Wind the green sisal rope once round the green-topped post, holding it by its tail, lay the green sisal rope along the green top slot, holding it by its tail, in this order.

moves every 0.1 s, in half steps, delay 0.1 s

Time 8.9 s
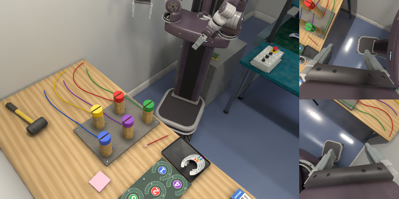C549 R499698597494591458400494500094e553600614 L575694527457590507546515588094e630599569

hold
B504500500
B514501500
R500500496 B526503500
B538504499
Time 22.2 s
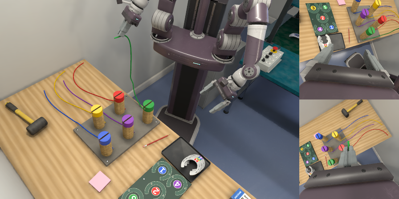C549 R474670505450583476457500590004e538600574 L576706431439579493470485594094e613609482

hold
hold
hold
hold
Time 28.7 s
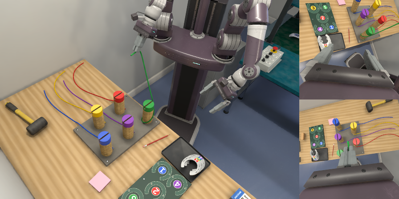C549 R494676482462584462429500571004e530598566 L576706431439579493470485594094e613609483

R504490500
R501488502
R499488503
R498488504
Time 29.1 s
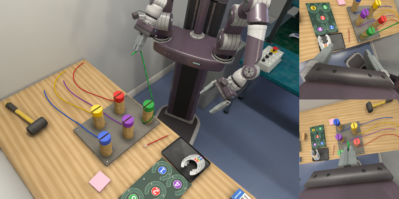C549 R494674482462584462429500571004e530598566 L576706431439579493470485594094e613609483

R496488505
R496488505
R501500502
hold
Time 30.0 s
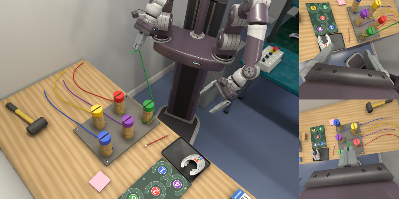C549 R494673482462584462429500571004e531598567 L576706431439579493470485594094e613609483

R465506467497500502500
R447512446494500506500
R436518429493500507500
R438526421493500507500
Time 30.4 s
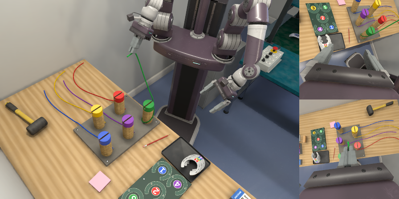C549 R487675475460583460429500571004e529598558 L576706431439579492470486594094e613609483

R443530417493500507500
R454532416491500508500
R463536415491500508500
R471542412493500507500
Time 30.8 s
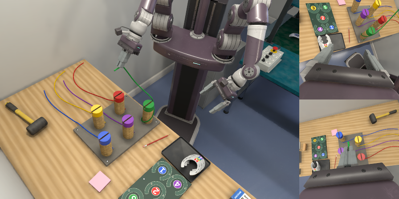C549 R475682457457579457429500571004e521601538 L576706431439579493470486594094e613609483

R478546412493500507500
R483552414492500505500
R486560417492500505500
R487564423493498507500
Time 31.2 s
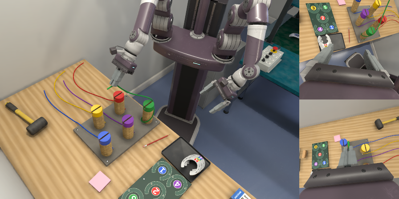C549 R470693437453576454430500571004e515610518 L576706431439579492470486594094e613609483

R489570429494498506500
R488580439493500504500
R487584449493500504500
R487590456
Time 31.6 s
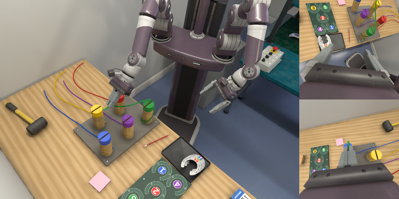C549 R467709421451572452430500571004e512625502 L576706431439579492470486594094e614609483

R487592468495498503500
R489582479
R491568486
R496552493
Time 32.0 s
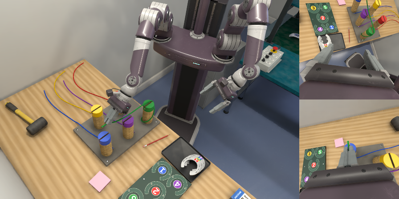C549 R463731413450570449429500570004e508645491 L576706431439579493470485594094e614609483

R497538499
R498518501
hold
hold
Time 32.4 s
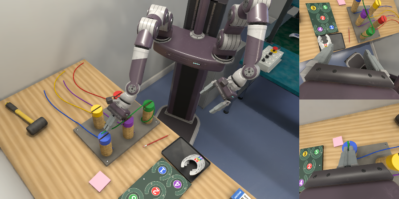C549 R463738412450570449429500570004e507649490 L576706431439579493470485594094e614609483

hold
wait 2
R497498499
R492498495
R491496494
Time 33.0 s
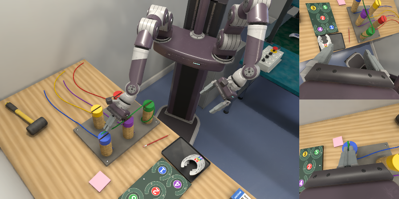C549 R462738412450570449429500570004e507650490 L576706431439579493470485594094e614609483

R492496495
R492496495498500501500
R494496494
R493496493
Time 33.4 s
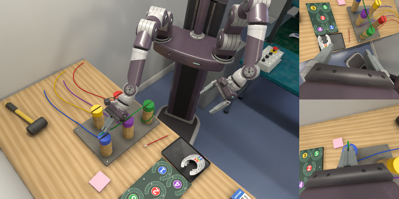C549 R461737410449569449429500570004e506651489 L576706431439579493470485594094e614609483

R491496494
R492498495
R492498495
R492496495
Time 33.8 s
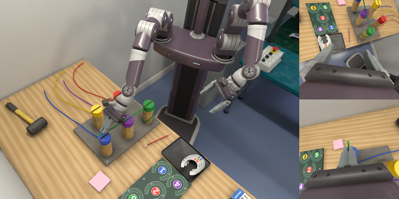C549 R459737408449569449429500570004e505652488 L576706431439579493470485594094e614609483

R491494494
R491496494
R491498494
R490496492
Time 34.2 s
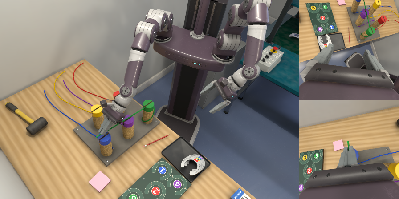C549 R458737407450570449429500570004e505653488 L576706431439579493470485594094e614609483

R489496490
R486494490
R484492486
R480492484
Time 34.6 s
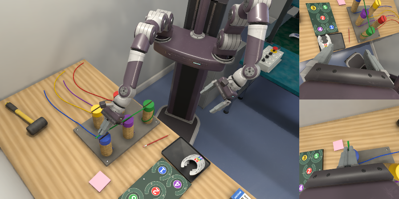C549 R457737406450571450429500570004e504654487 L576706431439579493470485594094e614609483

R498500501500500500500
R498496501497500502500
hold
hold
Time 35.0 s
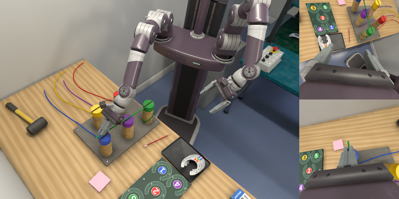C549 R457738406450571450429500570004e504654487 L576706431439579493470485594094e613609483

hold
hold
hold
R513496487497500502500
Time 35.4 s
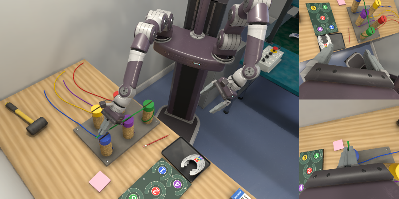C549 R457737406450571450429500570004e504654487 L576706431439579493470485594094e613609483

R532496473495502503500
R555506460496502505500
R572516453496500505500
R578532458
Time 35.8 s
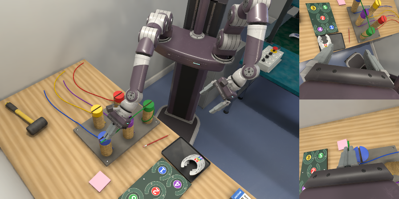C549 R466739399448568449429500571004e509657485 L576706431439579493470485594094e613609483

R577544468497500502500
R573558485
R569564501
R563570517
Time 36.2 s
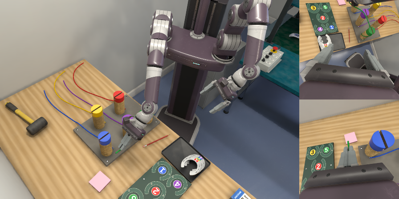C549 R483750393447567448430500571004e519669480 L576706431439579493470485594094e614609483

R554572530501500497500
R549576540502500496500
R544572543502500496500
R533560538
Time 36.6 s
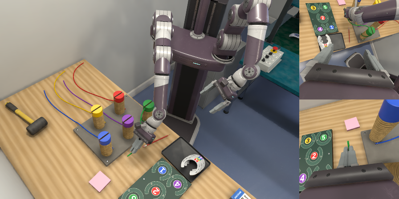C549 R495766399448568448430500571004e526678480 L576706431439579493470485594094e614609483

R524542530503500498500
R512520516
R504506507
hold
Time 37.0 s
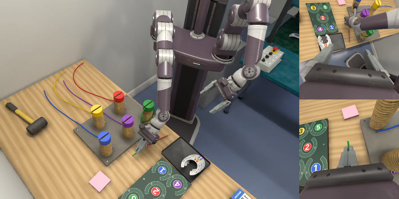C549 R499774404449569450430500571004e529683481 L576706431439579493470485594094e614609483

hold
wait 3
R499496506
hold
hold
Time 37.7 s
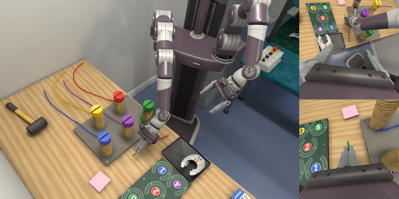C549 R499774404449569449430500571004e529683481 L576706431439579493470485594094e614609483

hold
R499498503498500501534
hold
hold
hold
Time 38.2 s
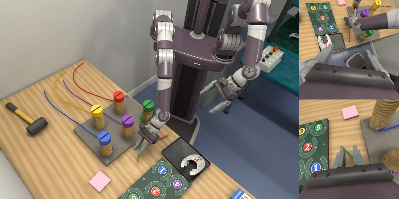C549 R499774404449569449430500571038e529683481 L576706431439579493470485594094e614609483

R499486503500500500528
R499464503
R501438506
R506412510
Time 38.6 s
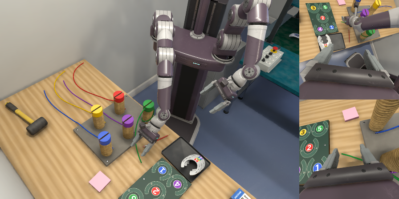C549 R499771404449569449430500571066e529679481 L576706431439579493470485594094e614609483

R510400512
R512394516502500499500
R516394521
R519398526
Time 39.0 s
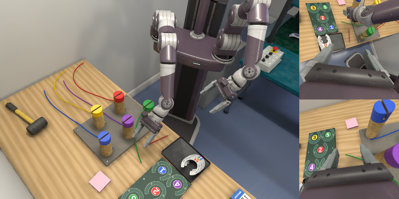C549 R502750406449569449429500571066e531659484 L576706431439579493470485594094e614609483

R518410524
R516430521
R510456515
R503482508
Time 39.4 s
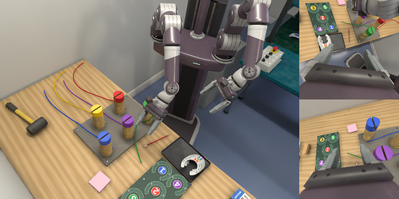C549 R506731411449569449429500571066e533642490 L576706431439579493470485594094e614609483

hold
hold
hold
hold
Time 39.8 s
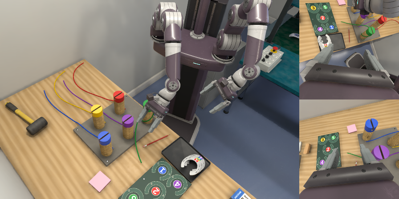C549 R506729411449569449429500571066e533641491 L576706431439579493470485594094e614609483

hold
hold
hold
hold
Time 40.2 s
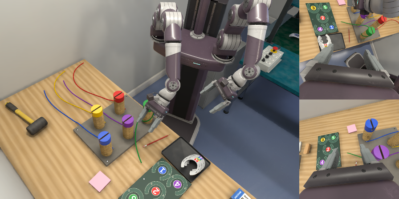C549 R506729412449569449429500571066e533641491 L576706431439579493470485594094e614609483

hold
hold
hold
hold
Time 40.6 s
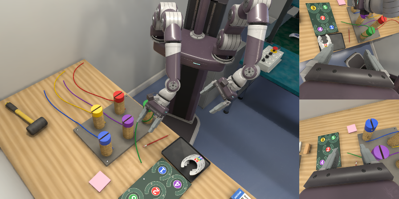C549 R506729411449569449429500571066e533641491 L576706431439579493470485594094e614609483

done
